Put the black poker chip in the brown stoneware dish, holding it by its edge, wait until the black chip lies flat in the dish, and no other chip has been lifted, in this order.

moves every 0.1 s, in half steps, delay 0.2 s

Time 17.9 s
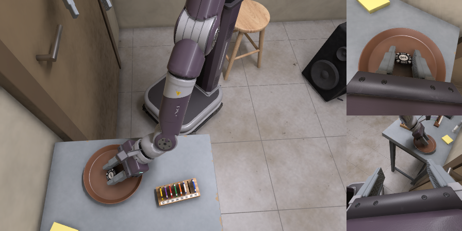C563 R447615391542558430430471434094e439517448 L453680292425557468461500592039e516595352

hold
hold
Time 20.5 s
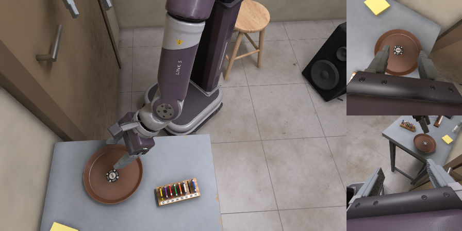C563 R447615391542558430430471434094e439517448 L463653300437573473460500592063e516553351

hold
hold
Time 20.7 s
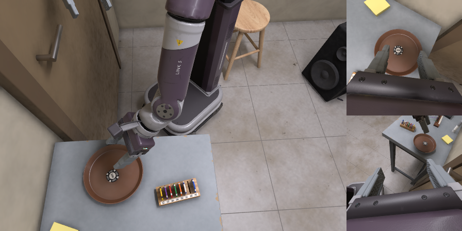C563 R447615391542558430430471434094e439517448 L463653300437573473460500592063e516553351

hold
hold
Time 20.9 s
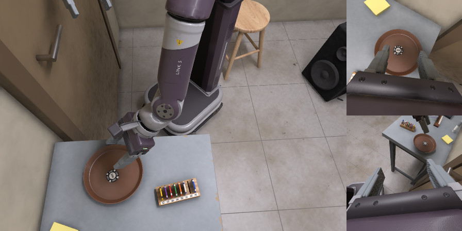C563 R447615391542558430430471434094e439517448 L463653300437573473460500592063e516553351

hold
hold
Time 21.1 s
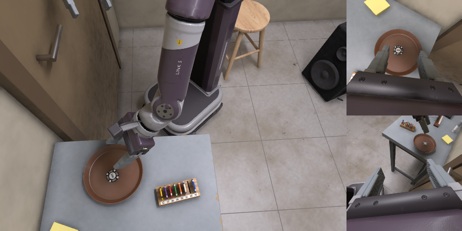C563 R447615391542558430430471434094e439517448 L463653300437573473460500592063e516553351

done
